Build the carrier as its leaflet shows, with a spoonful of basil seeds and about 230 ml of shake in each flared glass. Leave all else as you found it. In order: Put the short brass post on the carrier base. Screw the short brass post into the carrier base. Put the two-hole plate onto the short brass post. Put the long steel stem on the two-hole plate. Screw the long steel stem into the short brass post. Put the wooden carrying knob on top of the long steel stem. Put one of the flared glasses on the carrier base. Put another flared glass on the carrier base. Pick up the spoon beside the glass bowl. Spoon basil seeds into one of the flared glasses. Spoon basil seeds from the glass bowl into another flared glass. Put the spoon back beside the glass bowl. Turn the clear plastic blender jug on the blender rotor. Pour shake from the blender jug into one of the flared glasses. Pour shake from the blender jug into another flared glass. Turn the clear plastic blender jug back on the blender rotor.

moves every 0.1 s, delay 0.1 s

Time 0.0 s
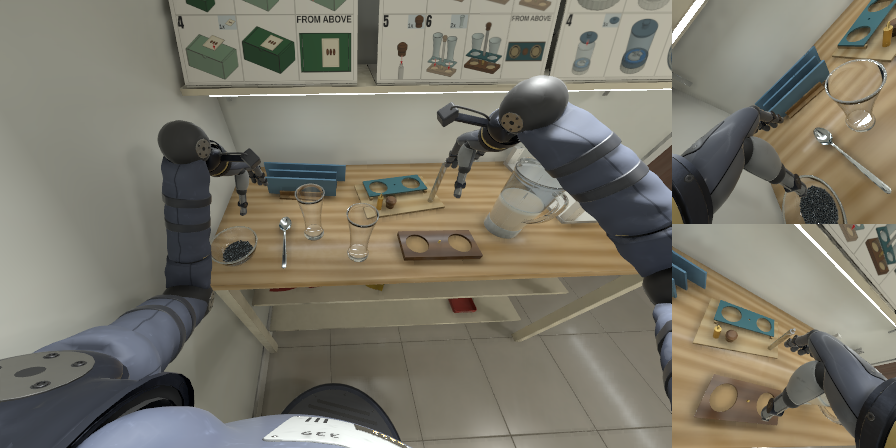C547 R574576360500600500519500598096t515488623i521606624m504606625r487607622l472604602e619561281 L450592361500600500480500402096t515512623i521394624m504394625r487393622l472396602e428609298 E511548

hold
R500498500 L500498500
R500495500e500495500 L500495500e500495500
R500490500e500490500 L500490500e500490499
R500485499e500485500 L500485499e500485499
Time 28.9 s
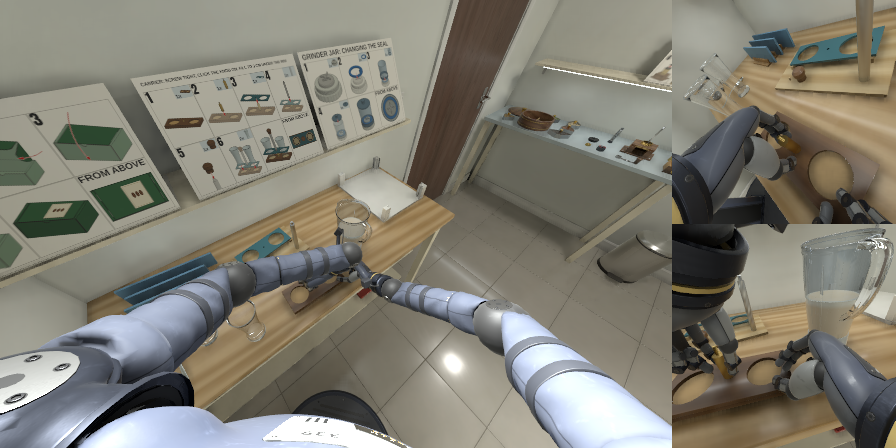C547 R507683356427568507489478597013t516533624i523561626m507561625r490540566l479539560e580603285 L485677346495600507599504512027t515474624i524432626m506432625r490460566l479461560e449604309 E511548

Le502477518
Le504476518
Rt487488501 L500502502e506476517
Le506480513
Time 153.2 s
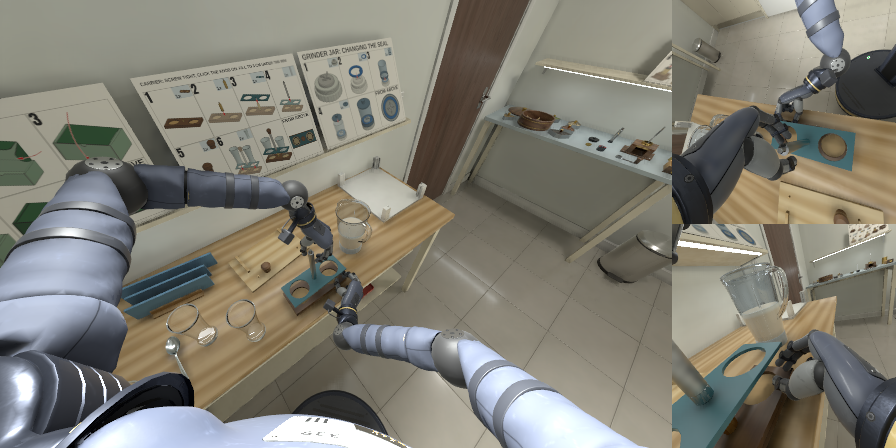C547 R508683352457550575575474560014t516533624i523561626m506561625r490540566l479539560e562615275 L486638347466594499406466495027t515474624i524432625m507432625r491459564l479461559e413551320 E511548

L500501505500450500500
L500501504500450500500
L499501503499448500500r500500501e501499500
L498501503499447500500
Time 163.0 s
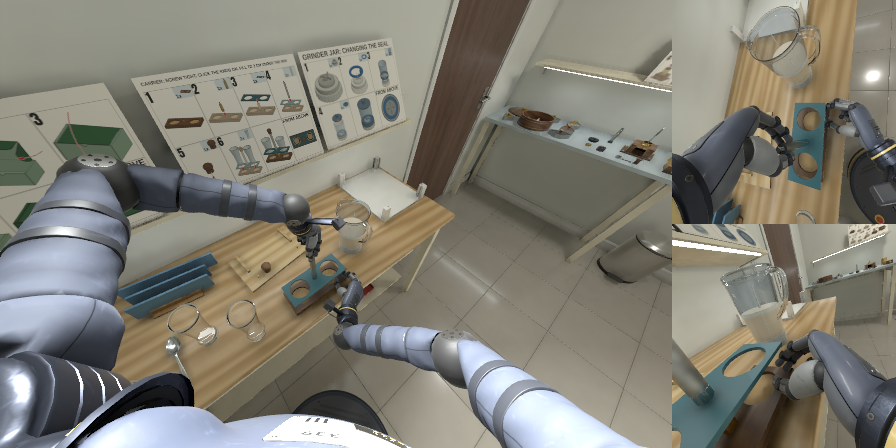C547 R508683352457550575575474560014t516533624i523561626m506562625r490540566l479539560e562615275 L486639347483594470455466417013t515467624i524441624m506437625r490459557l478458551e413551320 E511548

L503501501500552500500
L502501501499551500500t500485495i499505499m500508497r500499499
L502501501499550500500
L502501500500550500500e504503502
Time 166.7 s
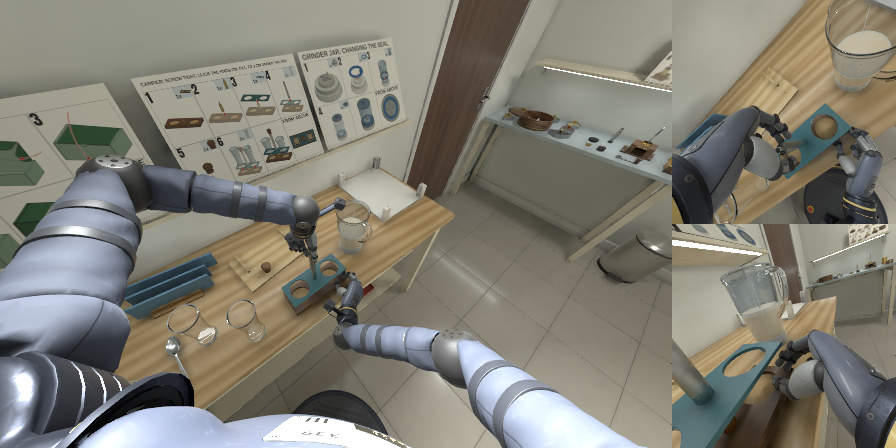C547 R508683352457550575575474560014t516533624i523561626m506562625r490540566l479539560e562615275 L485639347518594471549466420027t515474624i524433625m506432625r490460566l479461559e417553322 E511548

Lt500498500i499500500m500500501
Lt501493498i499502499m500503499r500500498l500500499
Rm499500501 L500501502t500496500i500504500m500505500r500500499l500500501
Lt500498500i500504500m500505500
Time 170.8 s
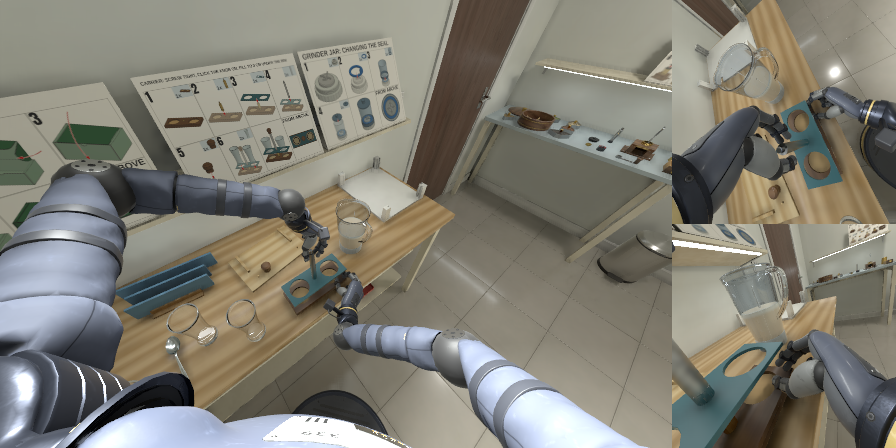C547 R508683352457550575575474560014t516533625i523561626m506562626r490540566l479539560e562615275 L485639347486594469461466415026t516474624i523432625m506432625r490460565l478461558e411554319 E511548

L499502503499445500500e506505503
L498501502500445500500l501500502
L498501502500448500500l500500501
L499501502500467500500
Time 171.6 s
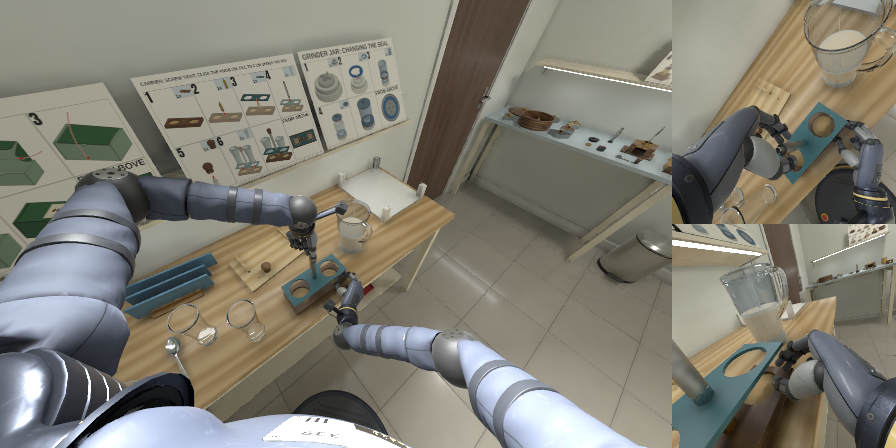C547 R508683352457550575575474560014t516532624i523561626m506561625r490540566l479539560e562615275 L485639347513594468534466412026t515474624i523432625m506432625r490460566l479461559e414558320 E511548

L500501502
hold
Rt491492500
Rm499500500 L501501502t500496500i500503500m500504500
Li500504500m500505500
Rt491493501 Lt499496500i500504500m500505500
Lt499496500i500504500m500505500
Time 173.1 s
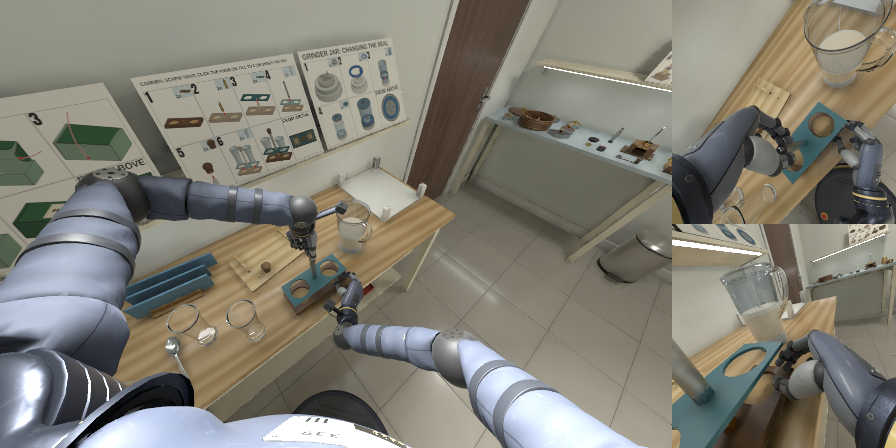C547 R508683352457550575575474560014t516533624i523561626m506562625r490540566l479539560e562615275 L485639347513594468534466412012t515467624i523442625m507437625r490460565l479461558e414558320 E511548

L502501502499524500500t503473488i498512495m499516493r500500497l501499497e497494499
L502501502499530500500t502472487m500517492r500500497
L502501502500530500500t501469485i497513494m500519491l500500498
L502501502500530499500t500466483i497515493m500520490r500500497l500500498
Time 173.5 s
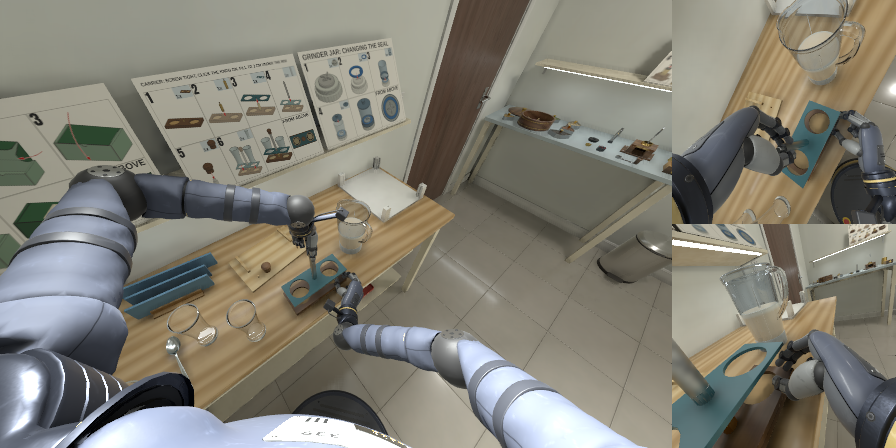C547 R508683352457550575575474560014t516532624i523561626m506562625r490540566l479539560e562615275 L485639347500594466502466406010t519465624i524443624m506438625r490460561l479460555e412556319 E511548

L503501502499531499500i497515494l500500498
L503501502499531500500t498466483i497514494r500499497l500499498e497495499
L500501502499530500500i498508497l500499498
L499501503499529500500i499503499m494520490
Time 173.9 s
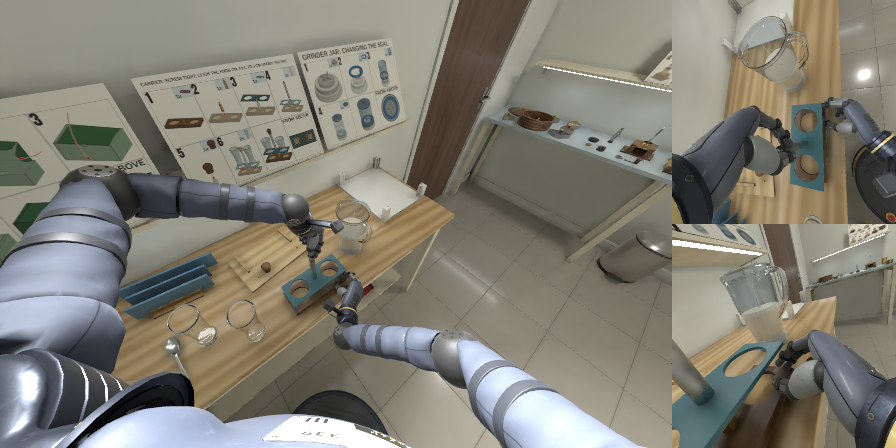C547 R508683352457550575575474560014t516532624i523561626m506561625r490540566l479539560e561615275 L486639347486594470460467415003t519463623i522451621m511439625r490459558l479460553e411555319 E511548

L498501503499529500500r499499498l500499499
L497501504499530501500t501470484i498509496m494517492l500499499e501495501
L496501503500530501500i498514494e501494501
L496501503500530500500t501476487m497514494r500498499
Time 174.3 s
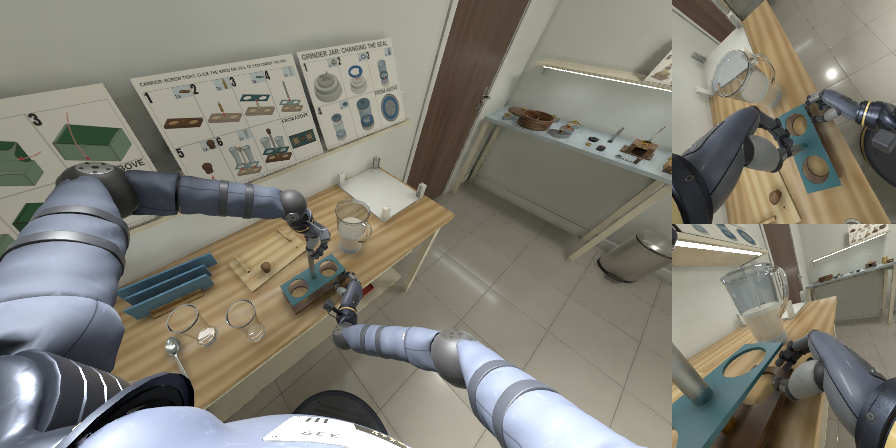C547 R507683352457550575575474560015t516531625i523561626m506560625r490540566l479539560e561615275 L487638346473594480424466445000t519453620i523445624m504446623r490458556l478458551e411553319 E511548

Rt490495500m499501502 L495501503500530500500m501513494
L495502503500530501500
Rm499502502 L495502502499529501500t501483489
Rt490496500 L495503501499529501500m497510494
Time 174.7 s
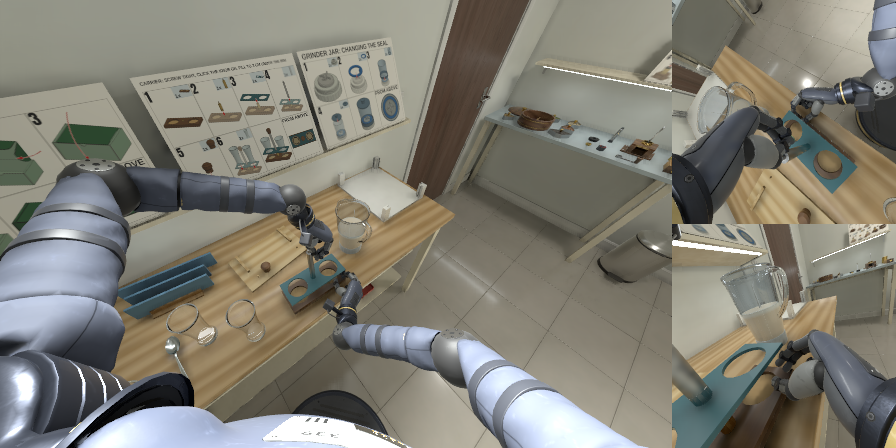C547 R508683352457550575575474560015t516531625i523561626m506560625r490540566l479539560e561615275 L487638347467594493408467479000t519447618i526444624m508449622r490457556l478458551e412554320 E511548

Rm499503502 L495503501499530501500t500484490
L495503501499530501500e505503502
Rt490496500 L495503503500528500500t501486492e504500502
Rt490496500m499503502 L496503505500518500500t501497498i496509496m500502498r500501502l500501501e502500501
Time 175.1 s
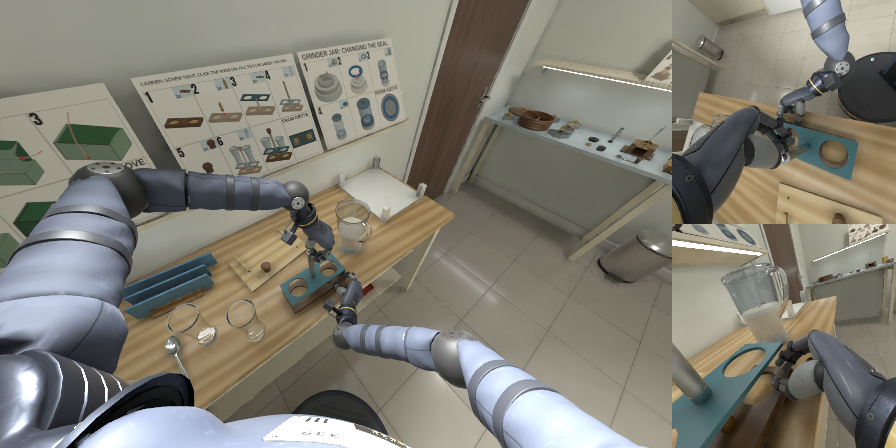C547 R508683352457550575575474560014t516531625i523561626m506560625r490540566l479539560e561615275 L487639346467594508408466520000t517444617i526446624m505450622r490457556l478458551e415555321 E511548

Lt499517505i497496500m501490502r500502505l501501503
Lt498530508i499487502m501482504r500504507l501502507
Lt498534508i500487501m501482504r500502508l500501505
Rm498504501 L496502505t498537507
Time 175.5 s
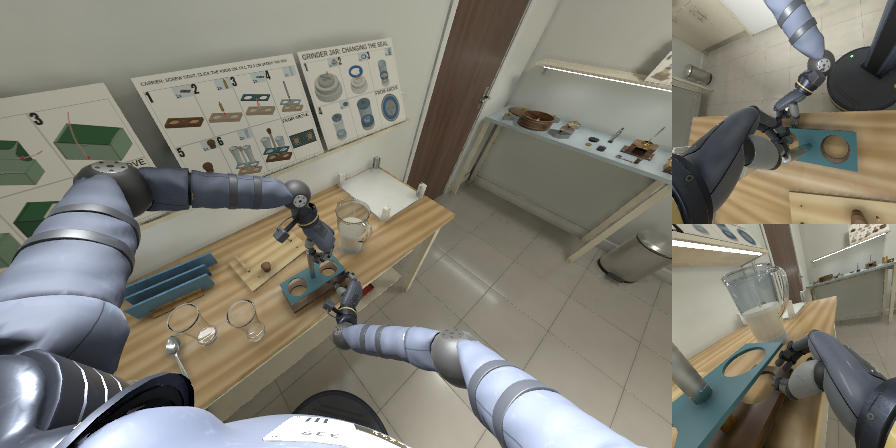C547 R507683352457549575575474560014t517532625i523561626m506560625r490540566l479539560e561615275 L487638347469594512411466530000t517451619i524438625m506438624r490460562l479460556e415555322 E511548

Rt489497499 Lt498536505i499496500l500500502
L492502505499499501500t499535503
Lt500534502r500500501
Lt500533501l500500501
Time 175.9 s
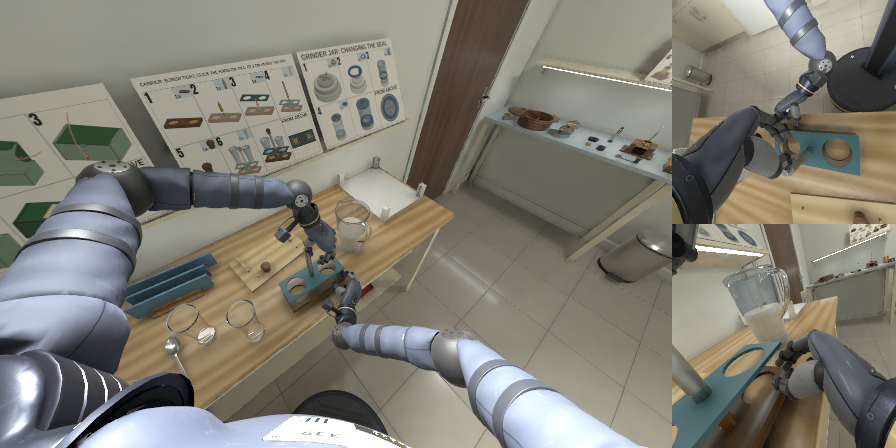C547 R506682352456549575575474561014t517532624i523561626m507562625r490540566l479539560e561615276 L487638346468594512411466531022t515468622i524431625m506431625r490460566l478460558e415555322 E511548

Rm498502502 Lt499531502
Lt496513500
Rm499498500 Lt499486501l501501501
Rt488494501m500497500 Lt500479501
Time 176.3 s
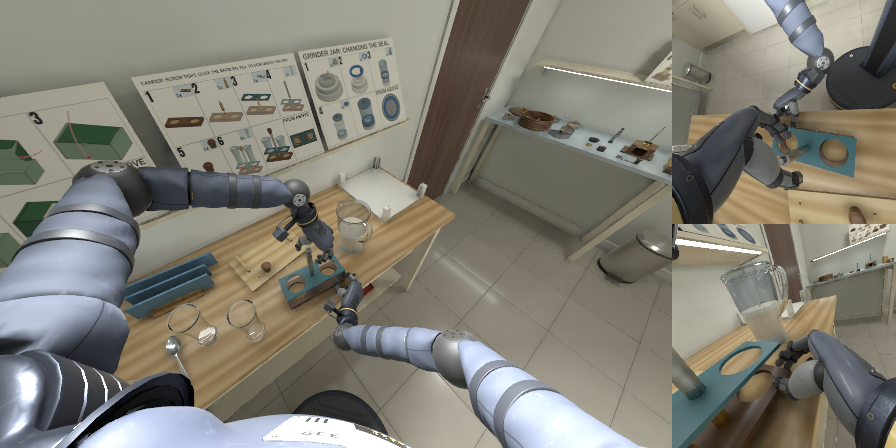C547 R508684351457550575575475561014t518534623i523561626m505566627r490540566l479539560e562615275 L486638347468594511411466530049t515496624i524431625m506431625r490460566l478461559e415555321 E511548

Rt487494501m500496500 Lt500481500
Rt487494501m500496499 Lt500490500
Rm500495499 Lt500492499
Rm500495498 L502500503t500495499i500497500m500497500
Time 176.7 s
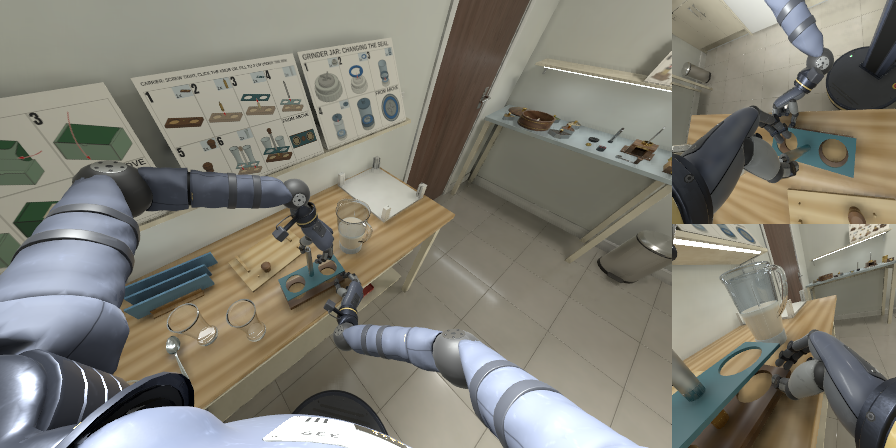C547 R508683351457550575575475561014t518534624i523561626m505565627r490540566l479539560e563615275 L486638347468594511411466530035t515481625i524431625m506431625r490460566l479461560e415555321 E511548

R502507501t486493500m500494498 L502497502
R502505501m500494497 L502491502t500496499
R503502500t486493500m501493497 L502482502t500495499
R505499496e506495505 L501475502t499495499
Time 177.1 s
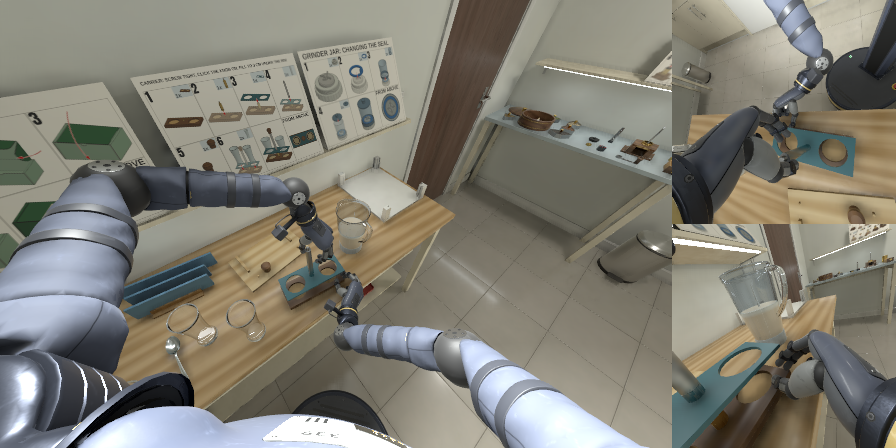C547 R508683351457551575575475561015t517532624i523561626m505563626r490540566l479539560e564615275 L485636347468594511411466530037t516480625i524428625m506428625r490460566l479461560e414553320 E511548

R508496492e510493507 L498472502500498500500
R511495488m500500499e514494506 L493472503500496499500t499507500i500492500m500492500
R512496486m500503501e516496503 L486474505500493497500t500512501i500490500m500490500
R509495488t506503500e514497502 L479479507500490496500t500512501
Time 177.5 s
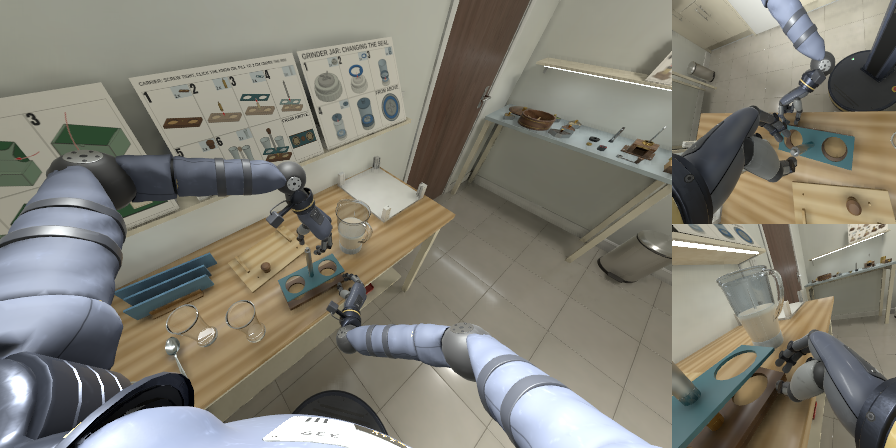C547 R511681347457552574575475561018t505527624i523561626m506558624r490540566l479539560e569612277 L484624347469594510409467526040t515479624i524424626m506424625r490460566l479461560e409548317 E511548

R506497492t510505500e509498501 L474486509500487495500
R503499495m500501501 L470495510501485494500t500503500
Rt505503500 L467505512501483493500
L467514512501483493500
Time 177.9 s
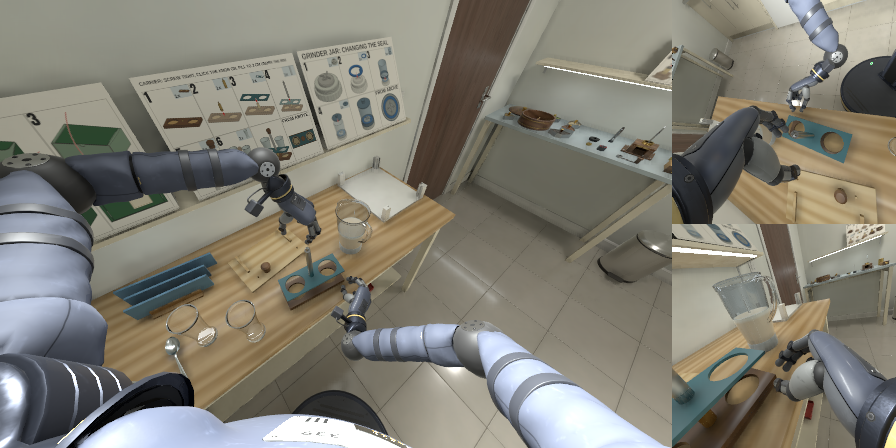C547 R514680344457552574575475561015t514531624i523561626m506561625r490540566l479539560e572612277 L472619351475597505403475507055t515488625i524418625m506418625r490460566l479461560e397549308 E511548

R500500500 L468521511501484494500
L468528511501484494500
L468534511500484493500e485512483
L470537511501485494500e490511488
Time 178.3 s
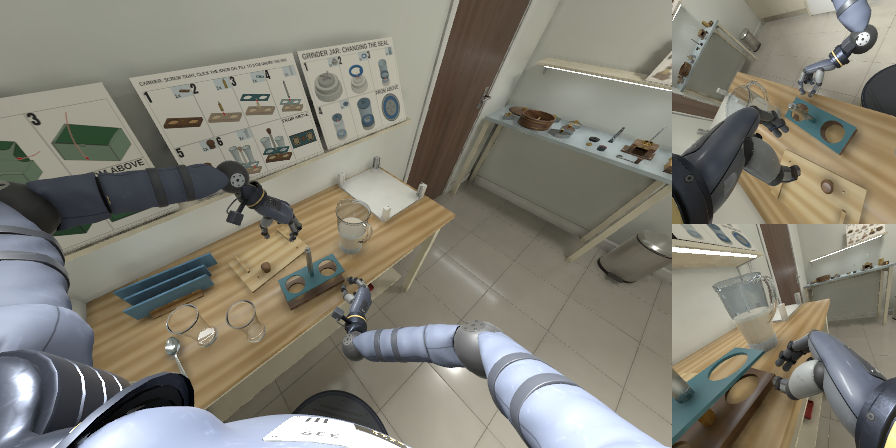C547 R514681344457552574575475561014t515532625i523561626m506561626r490540566l479539560e572612277 L457632356486599500403486479055t515489625i524418625m506418625r490460566l479461560e389554300 E511548

L473538509501486495500
L476540508501488495500
L478543508501489495500
L479546507501489496500
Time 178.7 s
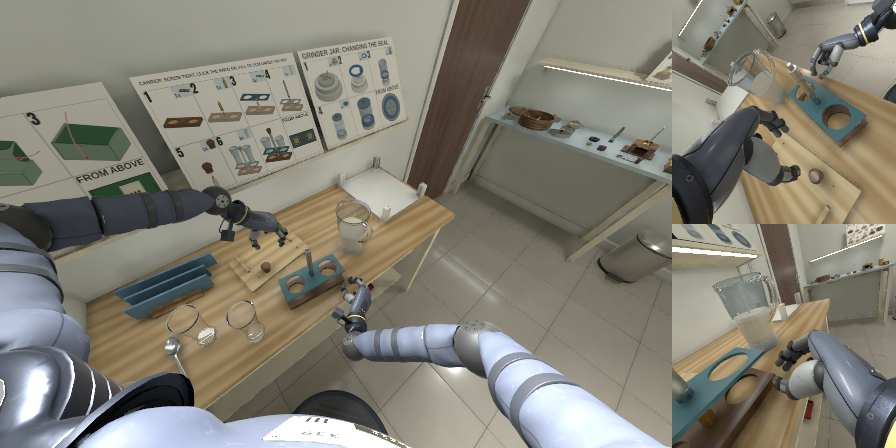C547 R514680344457552574575475561014t515532625i523561626m506561626r490540566l479539560e572612277 L447646360492600499407493463055t515489625i524418625m506418625r490460566l479461560e387561297 E511548

L481544506501490496500
L483539506501491497500
L486534505501492497500
L489526503501494498500e505514500
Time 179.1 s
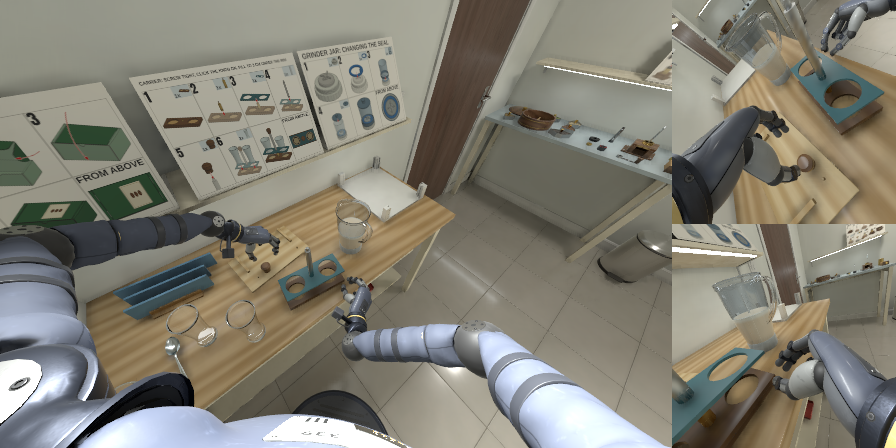C547 R514680344457552574575475561014t515532625i523561626m506561626r490540566l479539560e572612277 L440665363498600499414498450055t515489625i524418625m506418625r490460566l479461560e389571296 E511548

L493516501501497499500e503509500
L497507501
L499503500500499500500
hold
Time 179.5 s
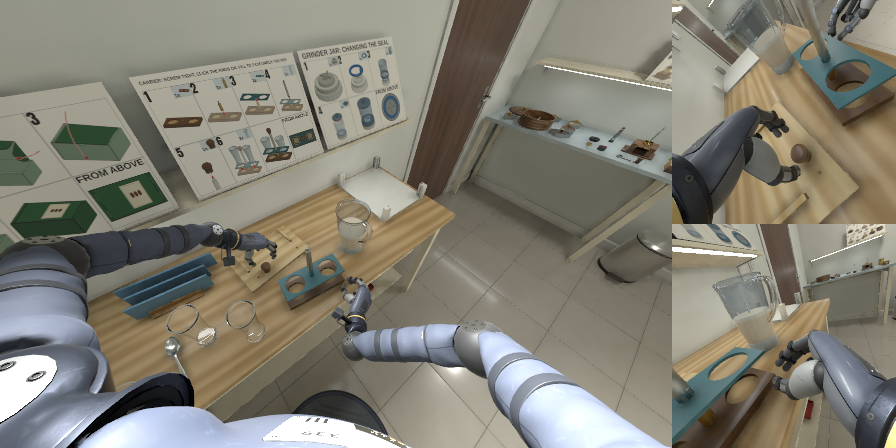C547 R514680344457552574575475561014t515532625i523561626m506561626r490540566l479539560e572612277 L437671363500600500416500446055t515489625i524418625m506418625r490460566l479461560e390574296 E511548

hold
hold
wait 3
L500499498
L500498498
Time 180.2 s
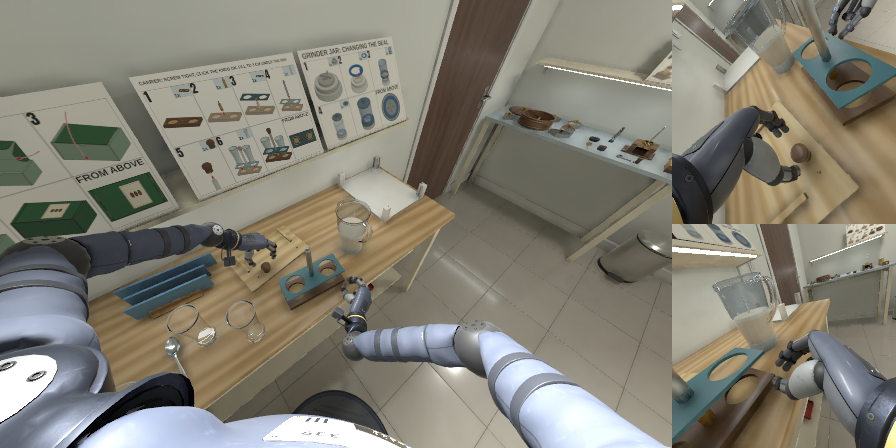C547 R514680344457552574575475561014t515532625i523561626m506561626r490540566l479539560e572612277 L437671363500600500416500446055t515489625i524418625m506418625r490460566l479461560e390573296 E511548

hold
hold
L501500499
hold
L500502500
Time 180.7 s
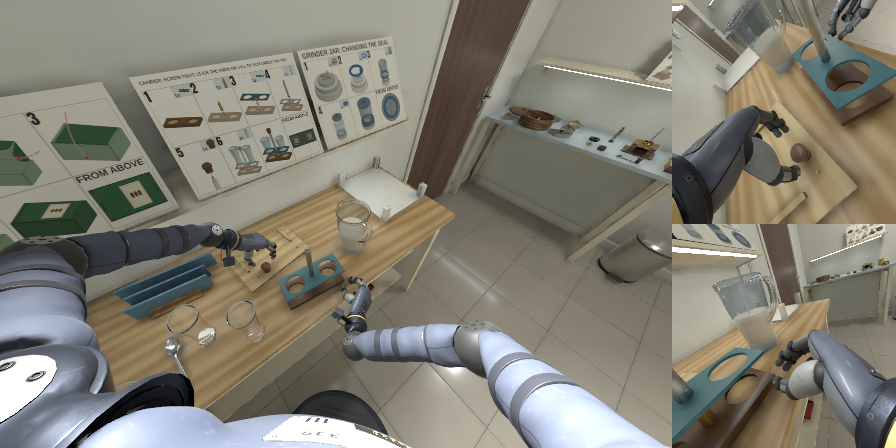C547 R514680344457552574575475561014t515532625i523561626m506561626r490540566l479539560e572612277 L437670363500600500416500446055t515489625i524418625m506418625r490460566l479461560e389573296 E511548

L500505500
L500510500
L500515501
L500517501
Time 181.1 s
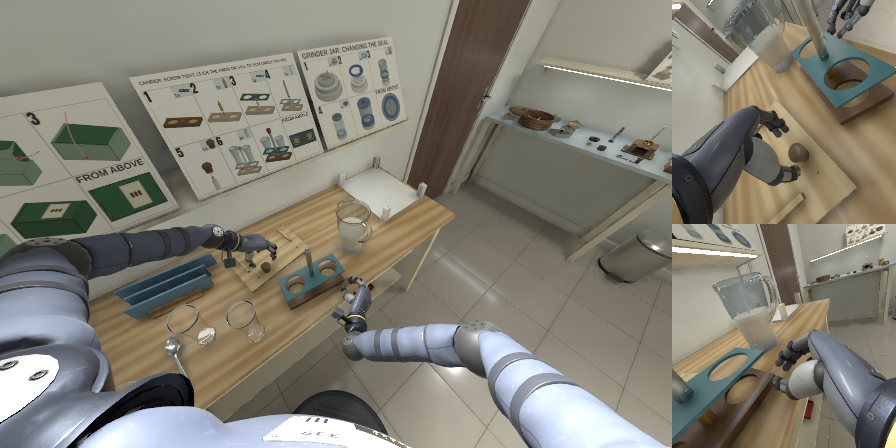C547 R514680344457552574575475561014t515532625i523561626m506561626r490540566l479539560e572612277 L437674363500600500416500446055t515489625i524418625m506418625r490460566l479461560e391576296 E511548

L500516500
L500512500
L500508499
L500504500
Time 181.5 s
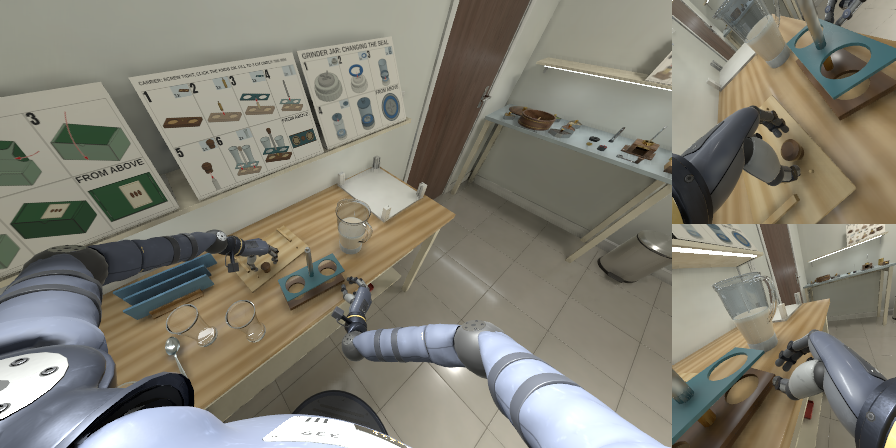C547 R514680344457552574575475561014t515532625i523561626m506561626r490540566l479539560e572612277 L437680363500600500416500446055t515489625i524418625m506418625r490460566l479461560e393581296 E511548

hold
hold
Lt500496500i500503500m500503500
Lt500495500i500505500m500505500
Lt500495500i500505500
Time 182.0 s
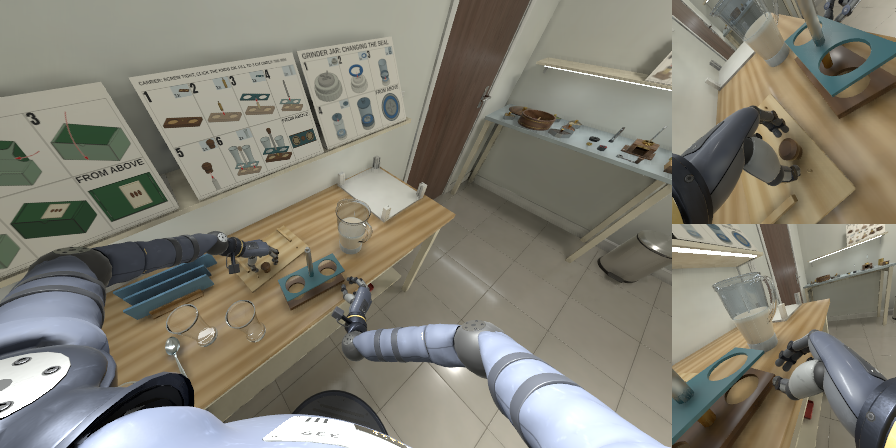C547 R514680344457552574575475561014t515532625i523561626m506561626r490540566l479539560e572612277 L437680363500600500416500446052t515487625i524420625m506419625r490460566l479461560e393581296 E511548

Lt500495500i500505500m500505500
Lt500496500i500505500m500505500
Lt500496500i500505500m500505500
Lt500496500i500505500m500505500
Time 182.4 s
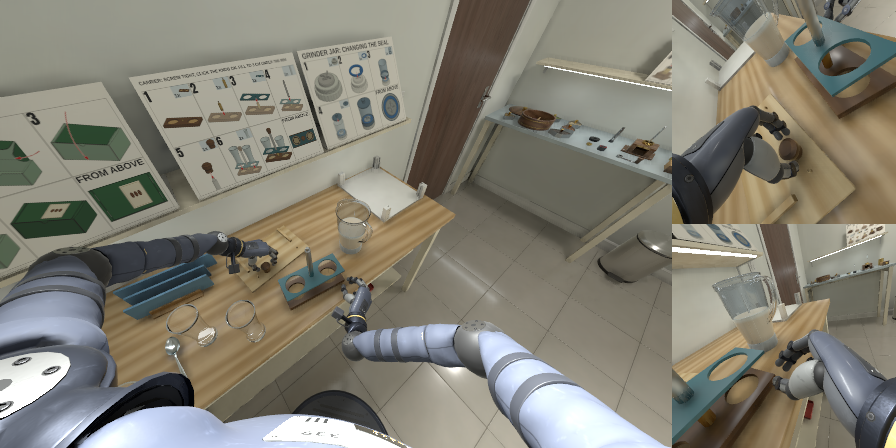C547 R514680344457552574575475561014t515532625i523561626m506561626r490540566l479539560e572612277 L437680363500600500416500446040t515481625i524426625m506426625r490460566l479461560e393581296 E511548

Lt500496500i500505500m500505500
Lt500495500i500505500m500505500
Lt500495500i500505500m500505500
Lt500499500i500501500m501500500
